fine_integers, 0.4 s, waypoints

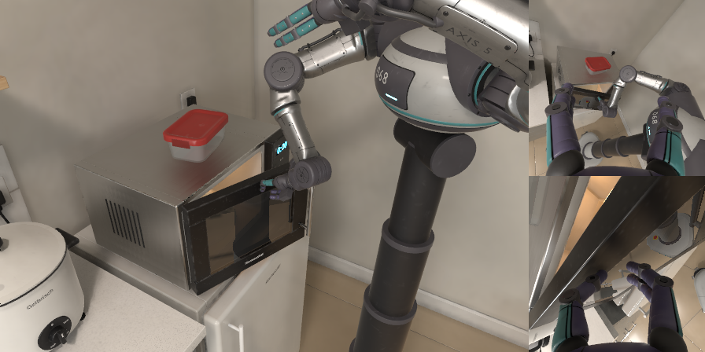R 284 -186 1111, 40 -64 -66, -83 6 -56, 20, tips 0 -16 96, 8 15 97, -8 15 97. L 315 106 1577, 9 -92 -37, -88 -25 42, 83, tips 0 50 96, 8 -49 97, -8 -49 97. Camera 495 598 1671, -21 -82 -54, -97 24 1
28410,-18568,111072,16836,-22362,12582,1963,0,-1561,9568,760,1532,9701,-760,1531,9690,31487,10626,157676,17798,-9893,7777,8320,0,5004,9598,760,-4936,9670,-760,-4936,9670

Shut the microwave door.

31372,-24477,111112,19035,-20375,13380,2018,0,-1641,9650,760,1536,9706,-760,1489,9705,31478,10594,157682,17801,-9897,7780,8320,0,5004,9598,760,-4936,9670,-760,-4936,9670
